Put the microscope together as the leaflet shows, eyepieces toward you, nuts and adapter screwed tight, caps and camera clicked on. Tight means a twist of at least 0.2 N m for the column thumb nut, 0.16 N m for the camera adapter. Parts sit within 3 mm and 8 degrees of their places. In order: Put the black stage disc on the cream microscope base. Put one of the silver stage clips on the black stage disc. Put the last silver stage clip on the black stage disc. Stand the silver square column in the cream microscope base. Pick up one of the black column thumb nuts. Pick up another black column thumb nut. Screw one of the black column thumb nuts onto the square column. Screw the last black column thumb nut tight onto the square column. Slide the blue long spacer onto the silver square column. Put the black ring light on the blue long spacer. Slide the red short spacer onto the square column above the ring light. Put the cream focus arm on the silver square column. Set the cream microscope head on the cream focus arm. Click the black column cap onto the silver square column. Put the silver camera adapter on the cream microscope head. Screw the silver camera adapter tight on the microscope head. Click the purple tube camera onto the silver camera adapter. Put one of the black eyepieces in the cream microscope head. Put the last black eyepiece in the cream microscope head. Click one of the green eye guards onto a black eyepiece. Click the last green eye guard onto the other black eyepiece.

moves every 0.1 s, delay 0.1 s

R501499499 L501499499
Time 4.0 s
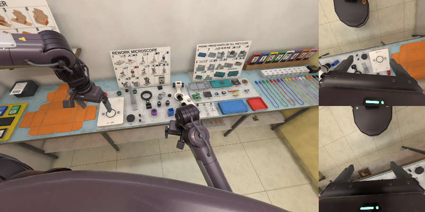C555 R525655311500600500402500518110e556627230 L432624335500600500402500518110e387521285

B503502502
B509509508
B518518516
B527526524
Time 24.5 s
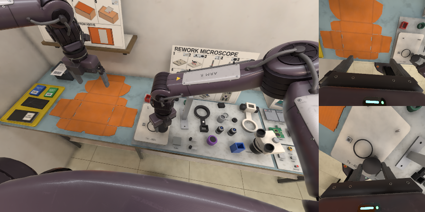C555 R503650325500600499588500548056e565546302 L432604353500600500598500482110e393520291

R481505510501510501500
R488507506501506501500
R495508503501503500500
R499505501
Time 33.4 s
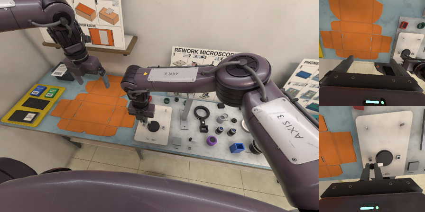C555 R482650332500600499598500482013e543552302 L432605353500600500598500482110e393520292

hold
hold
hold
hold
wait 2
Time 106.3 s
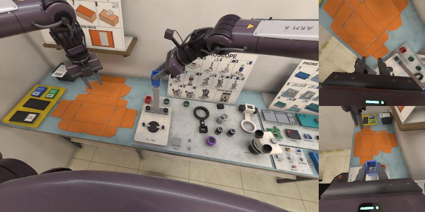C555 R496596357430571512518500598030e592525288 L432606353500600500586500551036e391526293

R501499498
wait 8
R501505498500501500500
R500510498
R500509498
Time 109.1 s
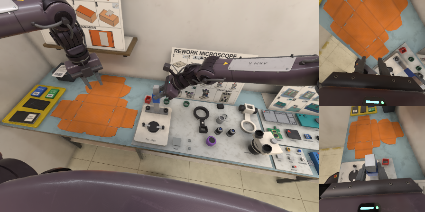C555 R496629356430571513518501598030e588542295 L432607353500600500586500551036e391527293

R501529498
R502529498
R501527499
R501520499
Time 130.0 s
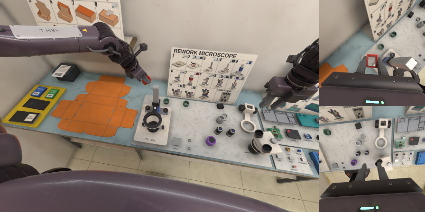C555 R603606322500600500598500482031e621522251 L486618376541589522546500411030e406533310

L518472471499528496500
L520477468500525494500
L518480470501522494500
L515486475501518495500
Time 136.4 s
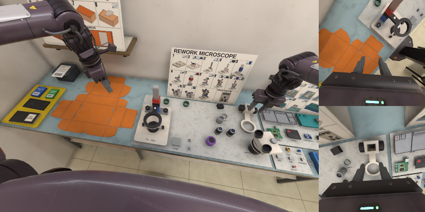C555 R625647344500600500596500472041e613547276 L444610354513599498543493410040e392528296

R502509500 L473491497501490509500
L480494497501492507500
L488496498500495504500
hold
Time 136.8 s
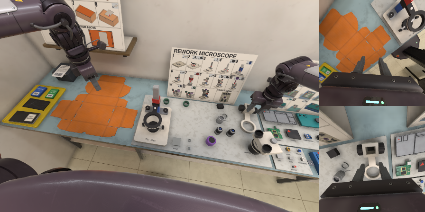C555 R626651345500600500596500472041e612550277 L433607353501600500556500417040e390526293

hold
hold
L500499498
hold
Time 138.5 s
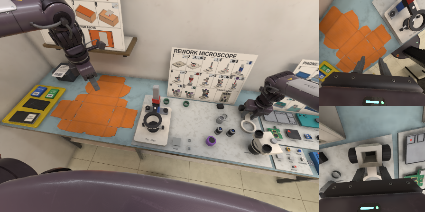C555 R626667345500600500596500472041e608560281 L432606353500600500556500417040e390525293

R500499499500500500475
hold
R499499498
hold
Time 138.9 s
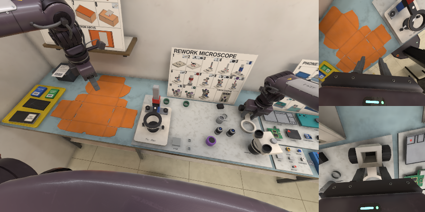C555 R626667345500600500596500472041e607560281 L432606353500600500557500417040e390525293

hold
hold
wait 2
R500496499
R500489499
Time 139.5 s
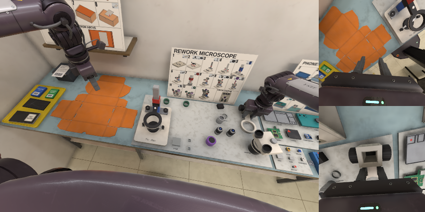C555 R626667345500600500596500472028e608560281 L432606353500600500556500417040e390525293

R495480499e504495496
R488474498
R477471498
R464471499500499500500
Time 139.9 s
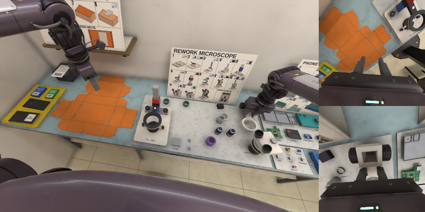C555 R624660344500600500596500472028e610556278 L432606353500600500556500417040e390525292

R454473498
R448473498500499500500
R445473499e493483507
R444474499500498500500
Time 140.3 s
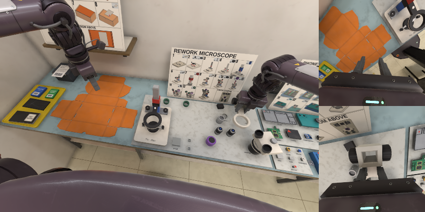C555 R605648345500600500596500473028e613550276 L432606353500600500557500417040e390525293

R444474498
R444474498500499500500
R445474498e480485516
R445474498500498501500e476479517
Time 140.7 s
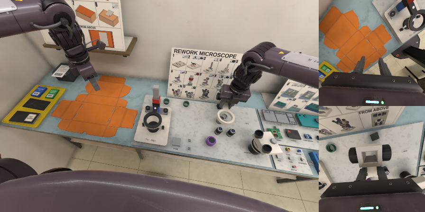C555 R580638345501600500597499475028e608544281 L432607353500600500557500417040e390525293

R445474498e473479517
R445474498501499500500e468477517
R445474498501499500500e466479516
R445474498500498500500e462479515
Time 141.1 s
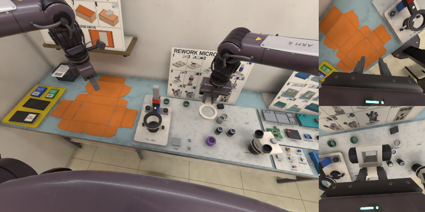C555 R559628345500600500597500477028e597534288 L432606353500600500557500417040e390525293

R445474498e460480513
R446474498e457479510
R446474498501499501500e456481507
R447474498501498501500e455484505
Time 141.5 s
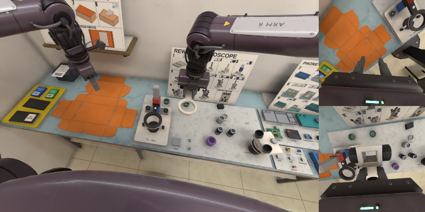C555 R534617345501600500598499479028e580524293 L432606353501600500557500417040e391525292

R450476498e454485502
R455480498500499500500e456490501
R461485498e462497501
R467489498501499501500e468501501
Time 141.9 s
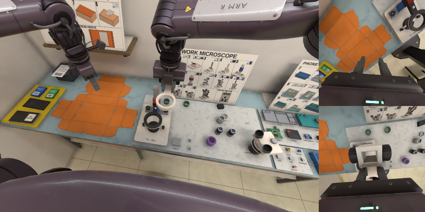C555 R508606345501600500598499481028e561517294 L433606353501600500557500418040e391525293

R476496498e476504501
R486503498e483506502
R494505498
R499502499500499500500
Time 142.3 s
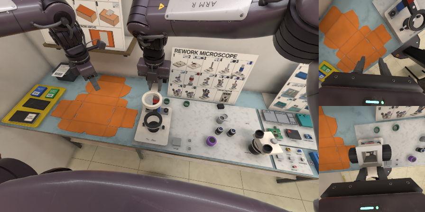C555 R497604345500600500598500482028e552518295 L433606353501600500557500417040e391525293

R501499499
R501498498501500500500
R501498498
hold
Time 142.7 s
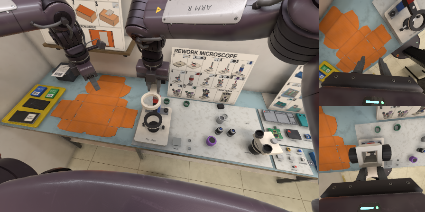C555 R496606345500600500598500482028e551519295 L433606353501600500556500417040e391525293

hold
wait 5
R503498498
hold
hold
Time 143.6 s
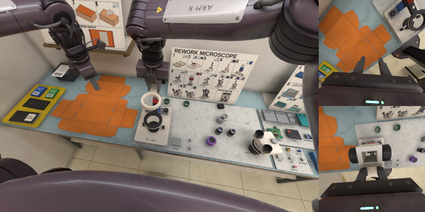C555 R496606345500600500598500482028e551519295 L433606353501600500557500417040e391525293

hold
hold
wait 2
R501505499
R501511499500501500500
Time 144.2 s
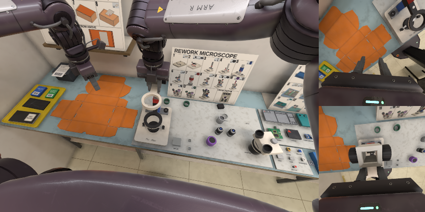C555 R496606345500600500598500482028e552518295 L433606353501600500556500417040e391525293

R501510498
R501505498
R501503498
R501504498
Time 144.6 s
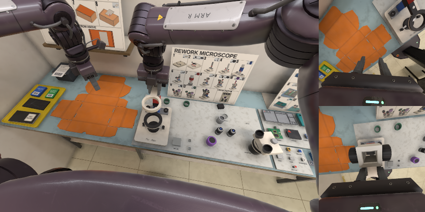C555 R496610345500600500598500481028e551521296 L433606353501600500557500417040e391525292

R501505498
R501506499
R501509498
R501512498
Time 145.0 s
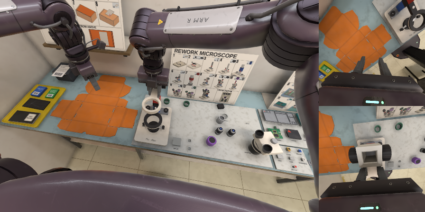C555 R496613345500600500598500481028e551523297 L433606353501600500557500417040e391525293

R501517499
R501521498
R501522498
R501522499
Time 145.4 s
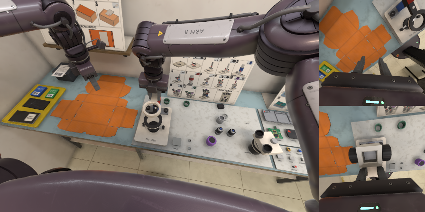C555 R496620345500600500598500481028e551527298 L433606353501600500557500417040e391525293

R501516499
R501510499
R501506499
R501504499
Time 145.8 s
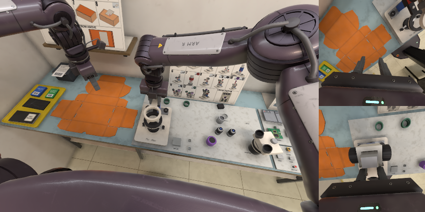C555 R496630345500600500598500481028e551532300 L433606353501600500556500417040e391525293

hold
R501500498
hold
hold
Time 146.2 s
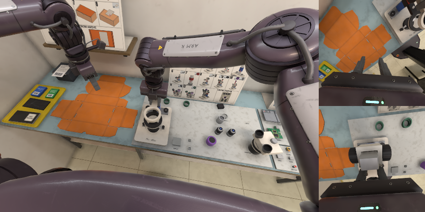C555 R496631345500600501598500482028e551533300 L433606353501600500557500417040e391525293

R501498499
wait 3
R501499499501500500540
R501499499501500500540
R501499499500500500540
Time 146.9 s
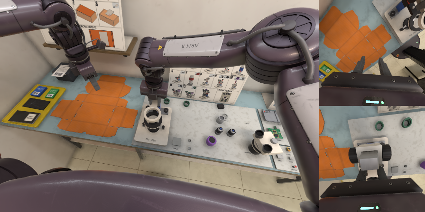C555 R496631345500600501598500482028e551533300 L433606353501600500556500417040e391525293

R501499499500500500540
R501499499500500500540
R501499498500500500540
R501500498500500500540
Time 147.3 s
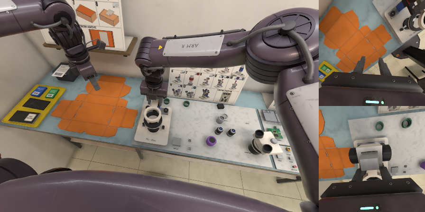C555 R496631346500600500598500482050e551533300 L433606353501600500556500417040e391525293

R501500498500500500540
R501499498500500500540
R501499498500500500530
hold
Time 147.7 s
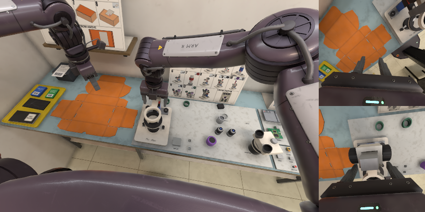C555 R496631345500600500598500482093e550533300 L433606353501600500557500417040e391525293

hold
R501499499
R501493499
R501486498
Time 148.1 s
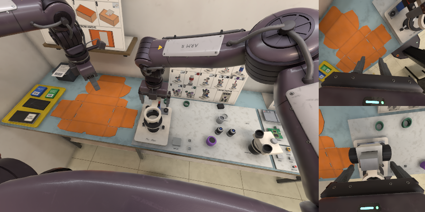C555 R496630345500600500598500482109e550533300 L433606353501600500557500417040e391525293

R501473498
R502462498
R519466492500505500500
R539477485500512500500
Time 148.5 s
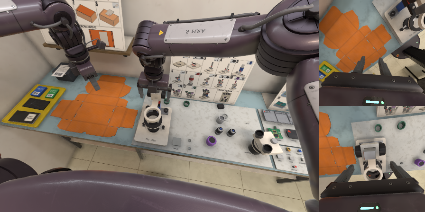C555 R497618345500600501598500481109e552527298 L433606353501600500556500417040e391525293

R552489482500516500500
R556499480499517500500e552498491
R555503479499517500500e550499487
R555504480500517500500e548500483
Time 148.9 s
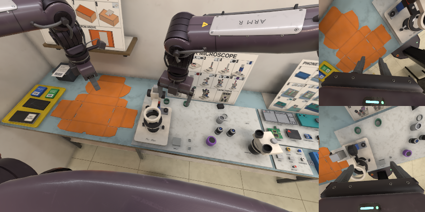C555 R519614337500600500591500458109e574522294 L433606353500600500556500417040e391525293

R554504480500516500500e547504480
R554504479499516500500e545506477
R556504479499517500500
R556504480500517499500 L501499499
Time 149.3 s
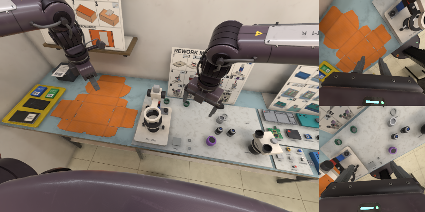C555 R540616329500600500579500438109e596523284 L432606353501600500556499417040e391525293

R555504480500517499500
R555504480500517500500
R555504480500516500500e531509462
R555504480499516500500e526509462
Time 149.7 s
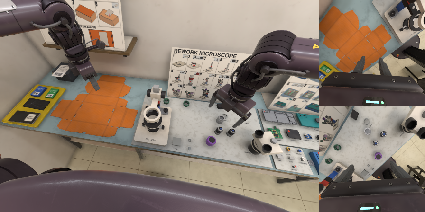C555 R565618320500600501559501420109e614528268 L432606353501600500556500417040e391525293

R555503480499517500500e524513461
R555504480500517499500e521516461
R554504480500516499500e517516461
R552504481500516499500
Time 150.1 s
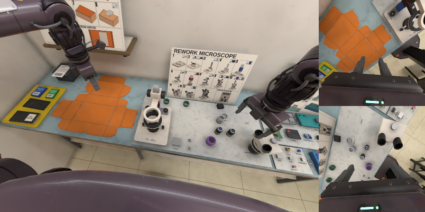C555 R592620310500600500534500406109e625534249 L432606353501600500557500417040e390525293

R548505482500515499500
R542506484500513500500
R534507487500511500500
R527509490499509499500
